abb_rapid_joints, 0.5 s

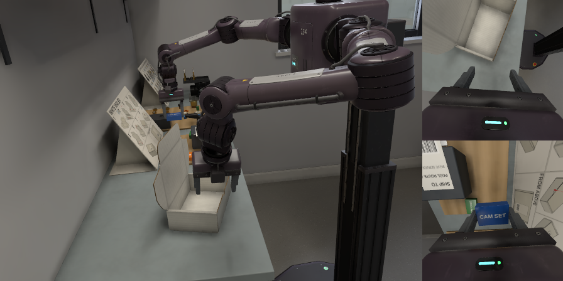R joints 94 56 -116 53 -73 15 2, 533 -527 994, 0 0 -100, 100 -5 0, 67. L joints 85 69 -94 105 -66 14 34, 456 242 1030, 2 -41 -91, -100 6 -5, 80. Torso joints 848. Base. Camera 542 1005 1476, -10 -92 -38, -99 14 -8
T_ROB_R: MoveAbsJ [94.2,55.5,-116.0,53.3,-72.7,15.0,2.2], vmax, fine, tool0;
T_ROB_R: g_MoveTo 67.4;
T_ROB_L: MoveAbsJ [84.6,68.9,-93.7,105.5,-66.5,14.3,33.6], vmax, fine, tool0;
T_ROB_L: g_MoveTo 79.8;
Set_torso [848.0];
Set_base [0.0,0.0,0.0];

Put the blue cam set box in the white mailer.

T_ROB_R: MoveAbsJ [94.4,64.2,-109.3,83.1,-74.8,3.1,24.5], vmax, fine, tool0;
T_ROB_R: g_MoveTo 54.5;
T_ROB_L: MoveAbsJ [84.6,68.8,-93.7,105.4,-66.5,14.3,33.5], vmax, fine, tool0;
Set_base [0.0,0.2,0.0];
